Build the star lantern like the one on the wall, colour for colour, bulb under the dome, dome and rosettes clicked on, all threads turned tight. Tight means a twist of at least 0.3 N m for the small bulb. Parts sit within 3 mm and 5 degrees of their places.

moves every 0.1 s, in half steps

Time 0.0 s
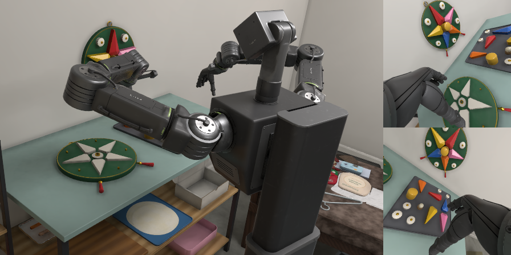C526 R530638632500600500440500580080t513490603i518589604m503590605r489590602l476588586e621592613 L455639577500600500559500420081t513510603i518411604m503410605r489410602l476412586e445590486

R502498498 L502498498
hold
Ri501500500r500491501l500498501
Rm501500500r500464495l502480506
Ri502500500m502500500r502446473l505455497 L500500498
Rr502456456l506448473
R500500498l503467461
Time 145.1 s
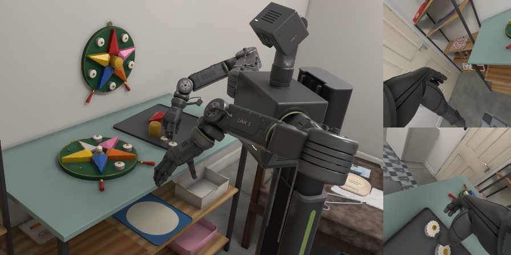C526 R502688620499600500460499408047t513509604i520569605m505569605r492534555l482533550e573612660 L506638467500600500595500530081t513510603i518411604m503410605r489410602l476412586e575584414

hold
hold
hold
hold
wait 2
R500514498
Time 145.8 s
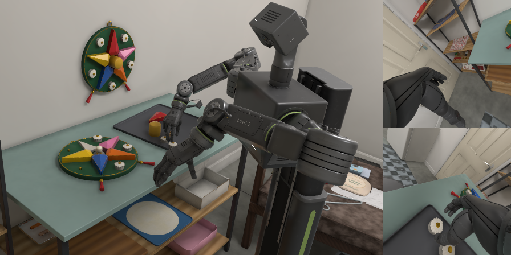C526 R502690621500600500460500408047t513509604i520569605m505569605r492534555l482533550e572612661 L506638467500600500595500530081t513510603i518411604m503410605r489410602l476412586e575584414

R500528498
R500538498
R500536500
R502524502
R504510504
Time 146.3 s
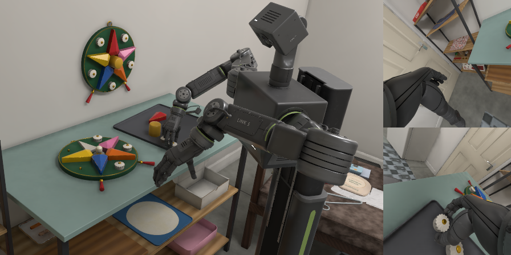C526 R502697621500600500460500408047t513509604i520569605m505569605r492534555l482533550e569614661 L506638467500600500595500530081t513510603i518411604m503410605r489410602l476412586e575584414

R506502505
R505498507
R505498509
R505498507
R504500502
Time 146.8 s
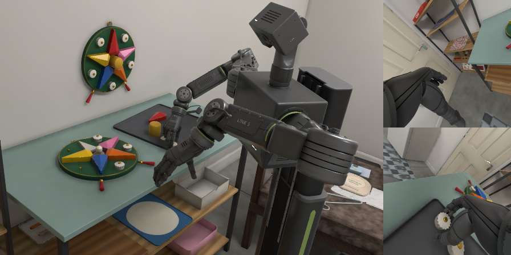C526 R503697622500600500461500408047t513509604i520569605m505569605r492534555l482533550e570614661 L506638467500600500595500530081t513510603i518411604m503410605r489410602l476412586e575584414

R502502498
R500502496
Rt499504500i500497500m500497500
Rt499506500i500495500m500495500
Ri500495500m500495500
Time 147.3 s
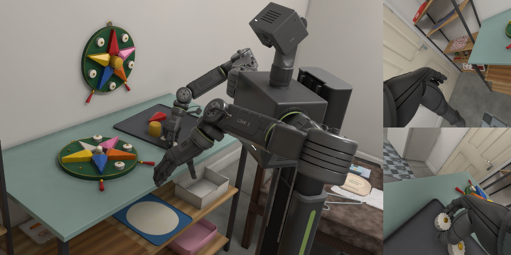C526 R503698622500600500460500408040t512513604i520565605m505566605r492534555l482533550e569614661 L506638467500600500595500530081t513510603i518411604m503410605r489410602l476412586e575584414

Rt500504500i500495500m500495500
Rt500504500i500495500m500495500
Ri500495500m500495500
Rt500499500i500499500m500495500
Rt501507499i500497499m500497499
Rt502521496i499491498m500492497r500500498l501500498
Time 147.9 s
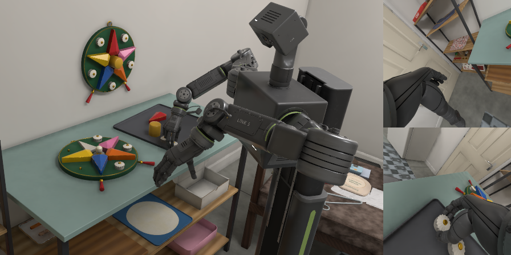C526 R503697622500600500460500408033t512514604i520561605m505560606r492534555l482533550e569614661 L506638467500600500595500530081t513510603i518411604m503410605r489410602l476412586e575584414

Rt503533490i498485496m500487495
R502496500t503533488i498483495m500485494r500500497
R502482500t503533487i498481494m500483493l501500498
R500462498r500500498
R493436491500502500500r500500498l500500498
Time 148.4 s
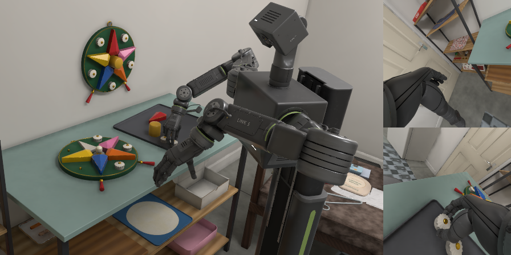C526 R502695622500600500460500408030t513518604i520560605m505560605r492534552l483533547e571613661 L506638467500600500595500530081t513510603i518411604m503410605r489410602l476412586e575584414

R478418482500504500500r500500498l500500498
R448420458500510500500e474492503
R418436437500516500500r500500498l500500498
R396460419500520500500
R385478411500520500500
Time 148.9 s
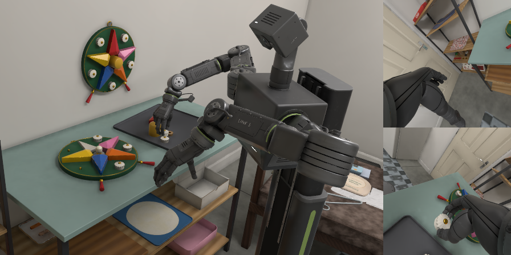C526 R490680612500600501453501412029t512518604i520560605m505560605r492534549l482533545e562611662 L506638467500600500595500530081t513510603i518411604m503410605r489410602l476412586e576585414

R381492409498520502500r499501498l500501499
R381496407498522502500
R381498407500522502500
R381498407500522502500
R381498407500522504500e365520446
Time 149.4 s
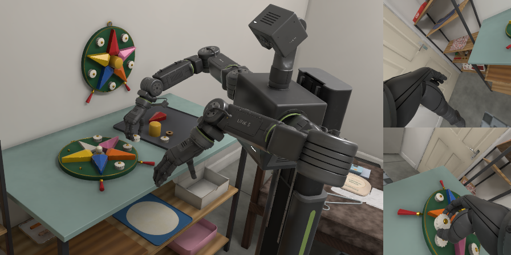C526 R463679592501600500439501421029t512518604i520560605m506560605r491534548l482534544e530615657 L506638467500600500595500530081t513510603i518411604m503410605r489410602l476412586e576585414

R381498407500522504500e372514434
R381498407500522504500e379510425
R381498409500522502500
R381500409500522502500
R383506409502522502500
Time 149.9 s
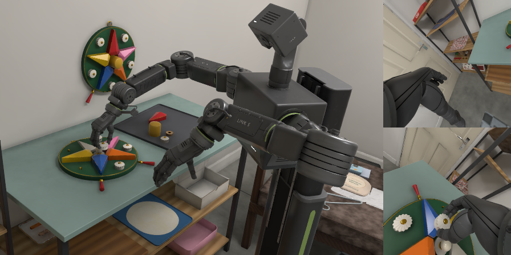C526 R436679572501600500427501432029t512518604i520560605m506560605r491534548l482534544e503618640 L506638467500600500595500530081t513510603i518411604m503410605r489410602l476412586e576585414

R394518418502520504500
R413530430502516504500
R444540456500510504500e459518431
R472544479500506502500
R490532495
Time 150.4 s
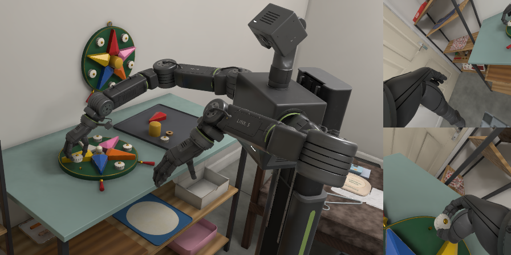C526 R419686558501600500420501440029t512518604i520560605m506560605r491534548l482534544e490623622 L506638467500600500595500530081t513510603i518411604m503410605r489410602l476412586e576585414

hold
Rt505533487i497481495r500501499l500501499
hold
hold
hold
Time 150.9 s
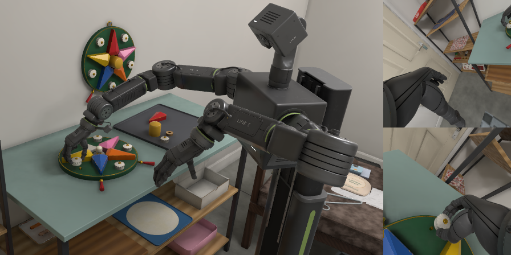C526 R418688558500600500420500440030t514518604i520560606m505560605r491535547l482535543e490623621 L506638467500600500595500530081t513510603i518411604m503410605r489410602l476412586e576585414

hold
R508502501
R512506501
R514508501
R516510502
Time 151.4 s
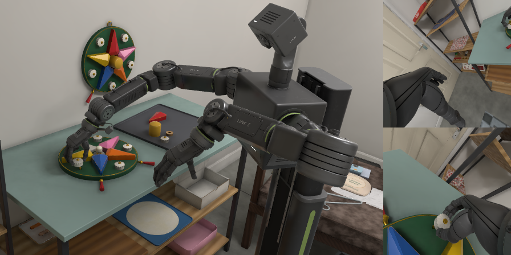C526 R420689558500600500420500440030t514518604i520560606m505560605r491535547l482535543e490624621 L506638467500600500595500530081t513510603i518411604m503410605r489410602l476412586e576585414

R514512501t502533487i498481494r500501500
R512516501
R508516501
R506516501
R502514500
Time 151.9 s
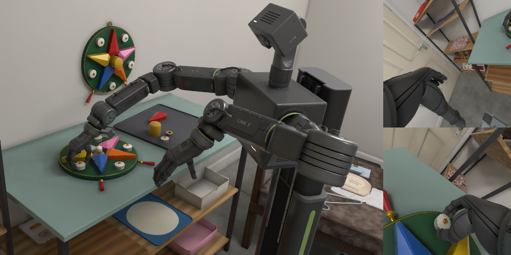C526 R422693558500600500420500440029t513518604i520560605m505560605r492536547l482535543e491625622 L506638467500600500595500530081t513510603i518411604m503410605r489410602l476412586e576585414

R502512500
R502510500
R502510500
R502512500
R502512500
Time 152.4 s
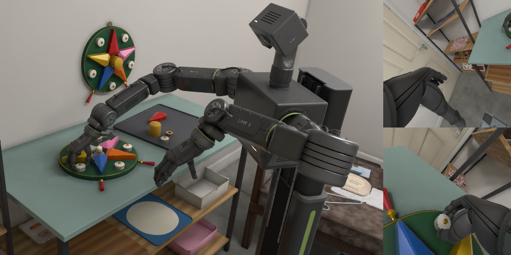C526 R422694558500600500420500441029t513517604i520560605m505559605r492536547l482535543e491626621 L507638467500600500595500530081t513510603i518411604m503410605r489410602l476412586e576585414

hold
hold
R502504502
R502500502
R502498502
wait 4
